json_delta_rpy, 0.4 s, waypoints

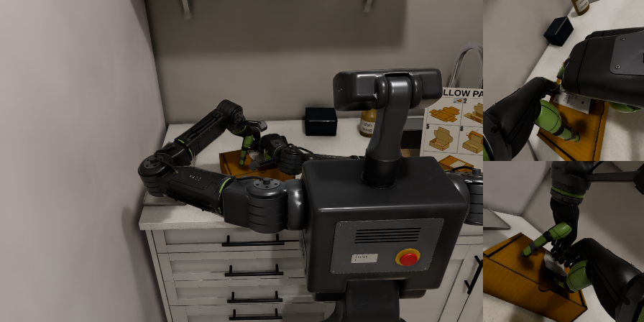R 494 202 1011, 55 14 -82, 80 21 57, 23, tips 16 26 124, 21 64 125, 4 64 125, -12 64 122, -27 66 109. L 518 252 999, -5 4 -100, -86 50 6, 96, tips 15 10 123, 21 -102 125, 4 -102 125, -13 -105 122, -27 -102 104. Base. Camera -603 257 1744, 82 2 -56, 0 -100 -4

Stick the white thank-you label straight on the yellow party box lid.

{"right": {"position": {"x": -12.0, "y": -1.9, "z": 0.0}, "rotation": {"roll": -1.6, "pitch": 6.8, "yaw": 0.1}, "grip": 0.22, "thumb": {"thumb_x": -0.9, "thumb_y": 2.6, "thumb_z": 0.8}, "index": {"index_x": 0.0, "index_y": 0.6, "index_z": 0.7}, "middle": {"middle_x": 0.0, "middle_y": 0.2, "middle_z": 0.0}, "ring": {"ring_x": -1.0, "ring_y": 0.5, "ring_z": -0.1}, "little": {"little_x": 0.1, "little_y": 0.2, "little_z": 0.0}}, "left": {"position": {"x": -1.7, "y": 0.0, "z": -6.4}, "rotation": {"roll": 0.6, "pitch": 1.6, "yaw": 0.0}, "thumb": {"thumb_x": 0.0, "thumb_y": 0.1, "thumb_z": 0.0}, "index": {"index_x": 0.0, "index_y": -0.7, "index_z": -0.8}, "middle": {"middle_x": 0.0, "middle_y": -7.2, "middle_z": -0.1}, "ring": {"ring_x": 0.1, "ring_y": -0.3, "ring_z": 0.0}, "little": {"little_x": -0.3, "little_y": -1.2, "little_z": -1.0}}, "base": {"forward": 0.0, "left": -0.1, "turn_left": 0.0}}
